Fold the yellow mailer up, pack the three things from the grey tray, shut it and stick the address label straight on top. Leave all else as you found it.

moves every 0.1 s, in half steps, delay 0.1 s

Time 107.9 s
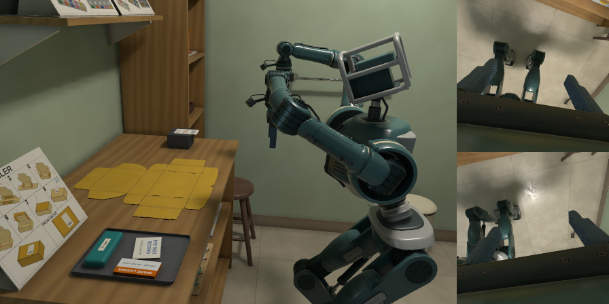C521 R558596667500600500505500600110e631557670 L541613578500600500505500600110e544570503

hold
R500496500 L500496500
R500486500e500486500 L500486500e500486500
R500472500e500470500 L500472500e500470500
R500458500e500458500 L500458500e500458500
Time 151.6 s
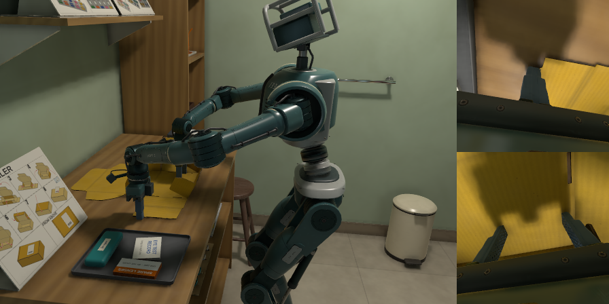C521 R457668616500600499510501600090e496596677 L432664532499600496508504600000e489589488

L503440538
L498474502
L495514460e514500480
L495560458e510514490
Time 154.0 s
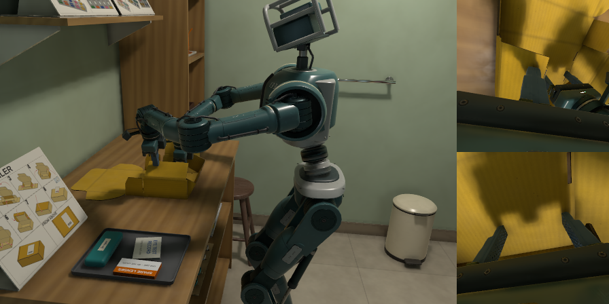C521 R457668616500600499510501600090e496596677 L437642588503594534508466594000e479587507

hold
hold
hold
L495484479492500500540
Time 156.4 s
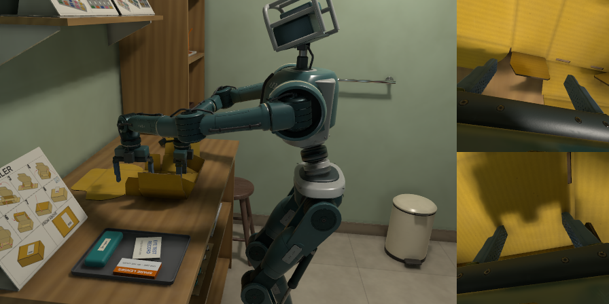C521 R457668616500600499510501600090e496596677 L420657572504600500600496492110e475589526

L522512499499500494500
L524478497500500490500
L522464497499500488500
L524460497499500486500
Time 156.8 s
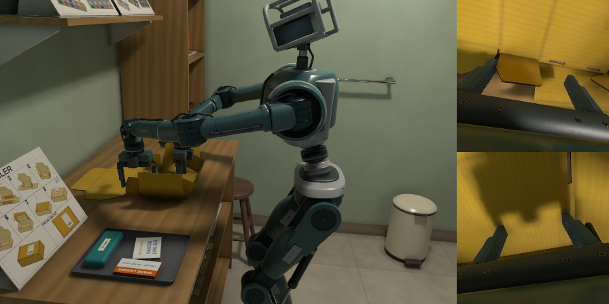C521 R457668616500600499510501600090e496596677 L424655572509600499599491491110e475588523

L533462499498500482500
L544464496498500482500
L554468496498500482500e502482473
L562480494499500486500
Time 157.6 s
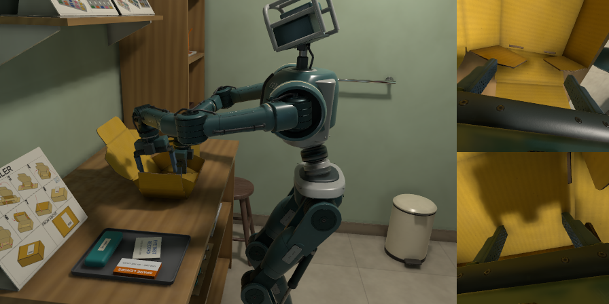C521 R457668616500600499509501600090e496596677 L446644570519598499598481492110e477584510

L532532497501500506500
L518534496500500510500
L508536498501500514500
hold
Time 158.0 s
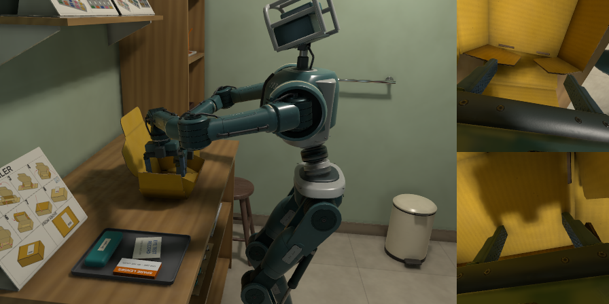C521 R457668616499600499509501600090e496596677 L449647570506600501600494492109e480585504

L502526498500500498500
hold
hold
R500526502502500500490 L496528501497500497460
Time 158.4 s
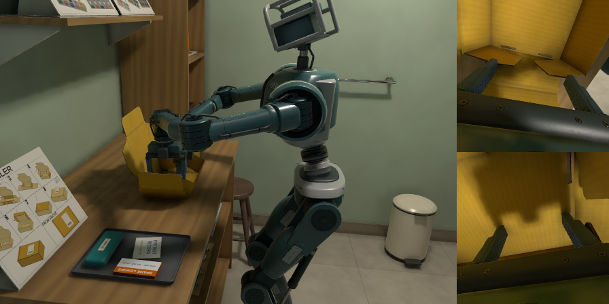C521 R457668616499600499509501600090e496596677 L449647570505600501600495492109e480585503

L492534508498500502460
L492540510499500506460e496508511
L494542512499500506460
L499540513499500504461
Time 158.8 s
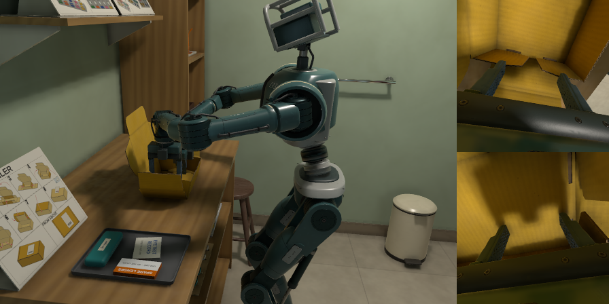C521 R457668615499600499509501600082e496596677 L447650573497600501600503492066e479585504

R501522504 L503534514498500502500
R501502504 L503528512
R501472504
R501432504e494460510
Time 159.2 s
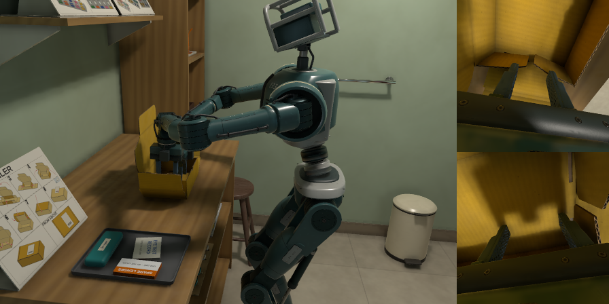C521 R457666616500600500509500600080e496595677 L447651574498600500600502492046e479585506

R498400502500502500500e492444512
R500396508502500500500
R500406516502496500500
R500424535500486500500
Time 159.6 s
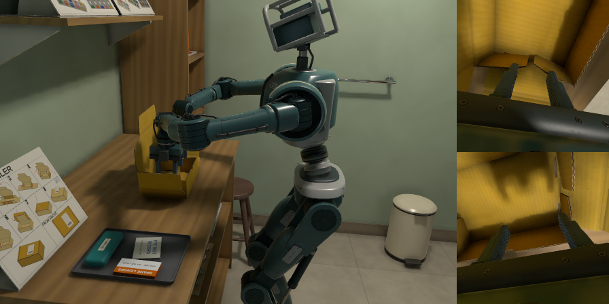C521 R457643618499600500507500600080e495584681 L447651574498600500600502492046e479585506

R499442558500476500500
R499462584500464500500
R498476599500456500500
R498484607502452500500
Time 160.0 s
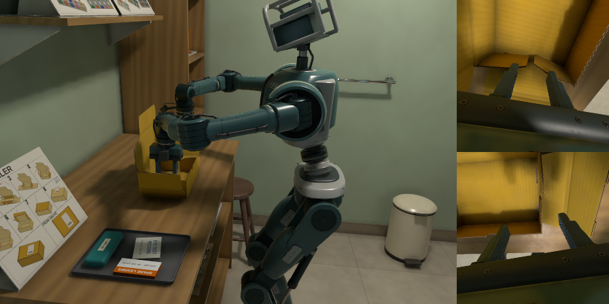C521 R458635633498600499484501599080e503580693 L447651574498600500600502492046e479585506

R497484605502450500500e552484560
R497484605500452500500e558486559
R499484605500452500500e559486554
R499488588500460500500
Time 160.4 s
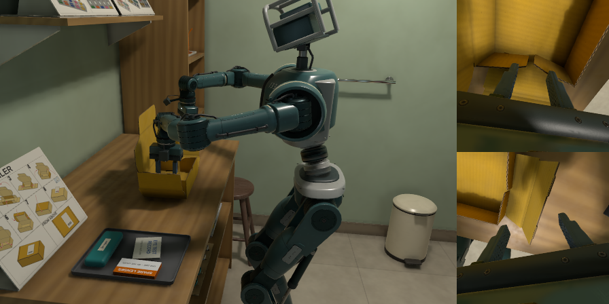C521 R458631655497600497451501587080e515577706 L447651574498600500600502492046e479585506

R497490568502468502500
R496496538502482500500
hold
hold
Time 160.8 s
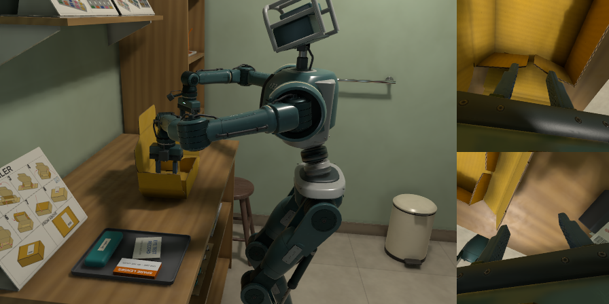C521 R458630664496600497439500579080e520576709 L447651574498600500600502492046e479585506

hold
R498502500500500500500
hold
R495514507 L498522500500500502510
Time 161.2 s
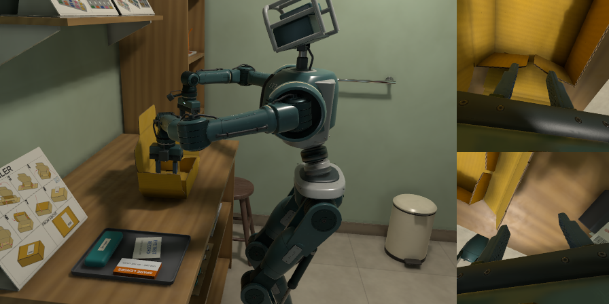C521 R458630664496600497439500579080e520576709 L447651574498600500600502492046e479585506

R492536518 L498520500
R492560518
R495574503498498498500 L502522498
R498570474488498490500
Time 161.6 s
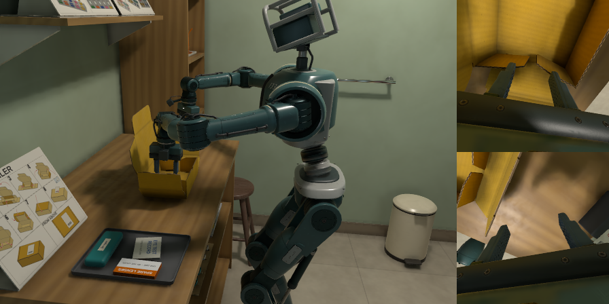C521 R457640667497600497438501579080e520581710 L447650575496600501600504492055e479585506

R501550442472498476500
R503534421459494464500
R504530417451488456500
R503524423453488457500e453538445
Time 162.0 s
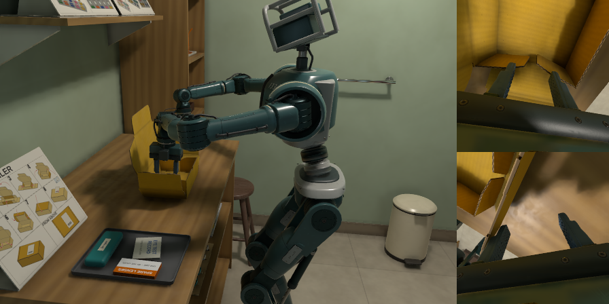C521 R458648653520594471439535571080e512588702 L447650575496600501600504492055e479585506

R501518432461490464500e457532444
R499508433475502481500e474518465
R498500429494520501500e499506496
R493496432517524519500
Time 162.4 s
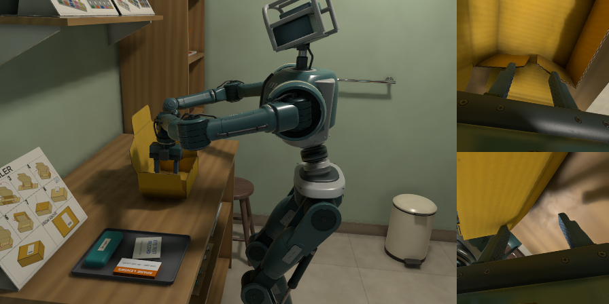C521 R458650638532583454447556564079e506592695 L447650575496600501600504492055e479585506

R486502440531512530500
R481516451545498535500
R475532473554492541500
R474532492556488547500
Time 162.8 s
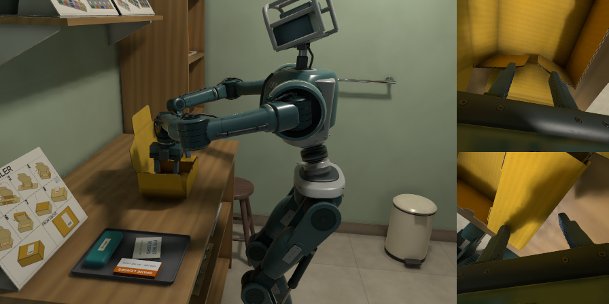C521 R455654628506599485437515577080e502588691 L447650575496600501600504492055e479585506

R472522504553486554500
R470506513544482560500
R471494517537478565500e498478502
R474484512529476565500
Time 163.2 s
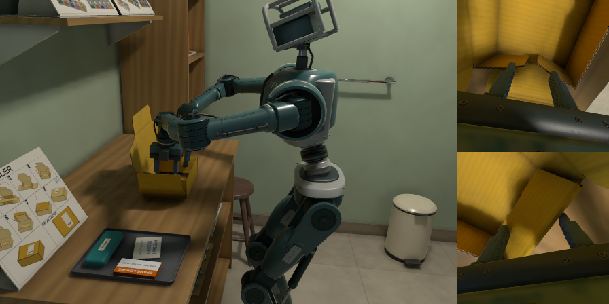C521 R449654630464592513432464565080e499583688 L447650575496600501600504492055e479585506

R481484506521478557500
R484492502517480539500
R485500499517476519500
R487512499515478505500
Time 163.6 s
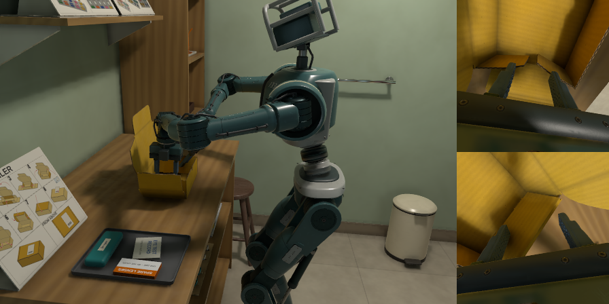C521 R446652630440579514434442548080e500583689 L447650575496600501600504492055e479585506

R492522502512486497500
R497524507513484495500
R498518511523472493500
R497510513529466493500e495478497
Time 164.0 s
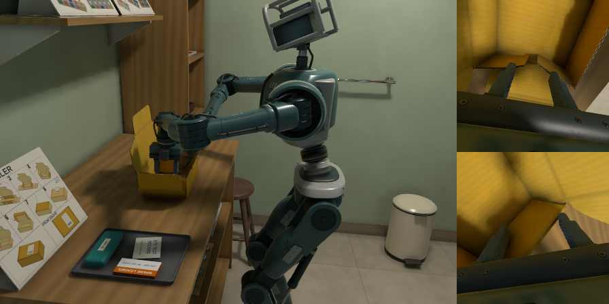C521 R446656630440579513426439530080e500583688 L447650575496600501600504492055e479585506

R497508515528468496500e495476495
R498506517522478499500e498482498
R498506519516488498500e500494500
R500510516509496496500
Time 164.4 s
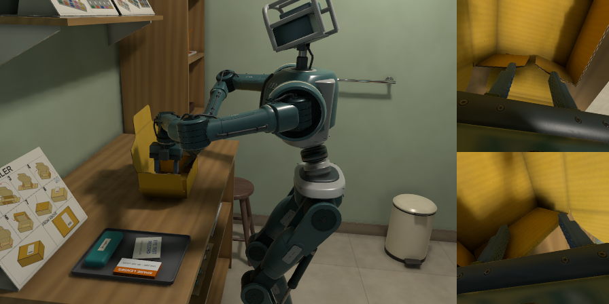C521 R446656630438578512423437513079e499579688 L447650575496600502600504492055e479585506

R499518515506500492500
R497524515505502493500
R498526511503502493500
R498524511499506494500
